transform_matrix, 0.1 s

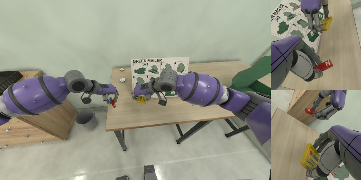R 411 -90 150, 25 -11 -96, 40 92 0, 51, tips 14 10 124, 24 78 125, 6 75 126, -10 43 56. L 412 79 149, 0 0 -100, -47 88 0, 11, tips 15 -31 125, 24 -56 126, 7 -58 125, -10 -43 56. Base. Camera 88 -10 571, 68 -9 -73, -14 -99 0
right matrix: -0.882 0.398 0.251 0.411 0.383 0.917 -0.110 -0.090 -0.274 -0.001 -0.962 0.150; gripper: 0.051; thumb: 0.014 0.010 0.124; index: 0.024 0.078 0.125; middle: 0.006 0.075 0.126; ring: -0.010 0.043 0.056
left matrix: -0.881 -0.473 0.005 0.412 -0.473 0.881 -0.001 0.079 -0.004 -0.003 -1.000 0.149; gripper: 0.011; thumb: 0.015 -0.031 0.125; index: 0.024 -0.056 0.126; middle: 0.007 -0.058 0.125; ring: -0.010 -0.043 0.056
base: 0.000 0.000 0.000

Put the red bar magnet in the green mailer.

right matrix: -0.882 0.398 0.251 0.411 0.383 0.917 -0.109 -0.090 -0.274 0.000 -0.962 0.150; gripper: 0.036; thumb: 0.016 0.030 0.122; index: 0.023 0.066 0.123; middle: 0.006 0.068 0.124
left matrix: -0.881 -0.473 0.005 0.412 -0.473 0.881 0.000 0.078 -0.005 -0.002 -1.000 0.149; gripper: 0.000; thumb: 0.019 -0.052 0.118; index: 0.021 -0.044 0.121; middle: 0.006 -0.051 0.122
base: -0.001 -0.020 0.001
